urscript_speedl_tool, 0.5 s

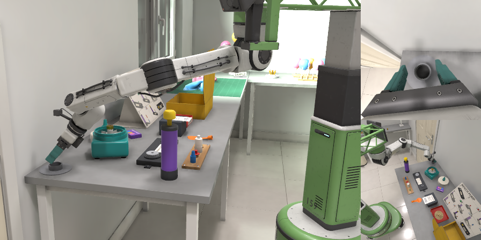R -452 481 1290, -64 77 0, 0 0 100, 72. Base. Camera 537, 0 26 97, 100 -1 0

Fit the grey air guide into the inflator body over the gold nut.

speedl(in_tool([-0.039, 0.000, 0.048, 0.01, 0.00, -0.01]), a=5)
rq_move(58)
set_base([0.000, 0.000, 0.000])
